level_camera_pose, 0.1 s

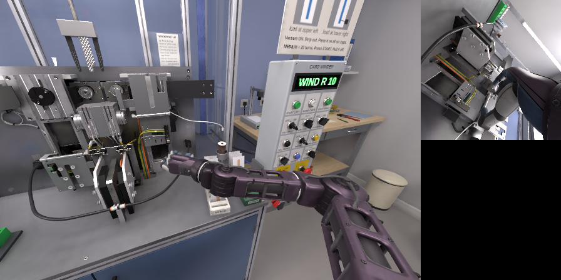R -113 265 426, -31 0 95, -95 0 -31, 36, tips 13 6 94, 12 72 95, 5 37 62, -8 34 55, -18 33 50. Base. Head -20 26. Camera 498, 0 44 90, 100 0 0
R472566356469500595405500469036t500500500i500500500m500500500r500500500l500500500 B500500500 E500500

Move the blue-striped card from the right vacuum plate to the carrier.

R466570357466500594406500466036
